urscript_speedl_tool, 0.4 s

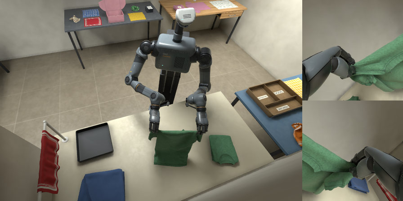R 63 929 432, -5 89 -46, -8 -46 -88, 0, tips 18 46 120, 25 61 125, 6 60 125, -13 55 121. L 355 928 424, 1 89 -46, -4 46 89, 0, tips 16 -46 120, 25 -60 125, 6 -59 125, -13 -53 121. Base. Camera 1252, 3 81 59, 100 -4 0

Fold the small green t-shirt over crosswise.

speedl(in_tool([0.005, 0.133, -0.045, -0.18, 0.05, -0.07]), a=5) # right
rq_move(255) # right
set_thumb([0.000, 0.000, 0.000]) # right
set_index([0.000, 0.000, 0.000]) # right
set_middle([0.000, 0.000, 0.000]) # right
set_ring([0.000, 0.000, 0.000]) # right
speedl(in_tool([0.005, -0.132, -0.044, 0.18, 0.03, 0.05]), a=5) # left
rq_move(255) # left
set_thumb([0.000, 0.000, 0.000]) # left
set_index([0.000, 0.000, 0.000]) # left
set_middle([0.000, 0.000, 0.000]) # left
set_ring([0.000, 0.000, 0.000]) # left
set_base([0.000, 0.000, 0.000])
